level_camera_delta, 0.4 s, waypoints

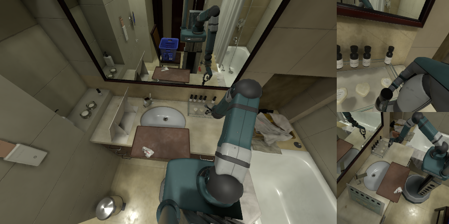R 361 819 584, -27 91 32, 76 0 65, 11, tips 15 26 124, 15 61 126, 6 44 72. Base. Head 8 55. Camera 1756, 0 82 57, 100 0 0

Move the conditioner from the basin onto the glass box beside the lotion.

R551479628500500500497t500503499i500498500m500500500 B500500500 E500500
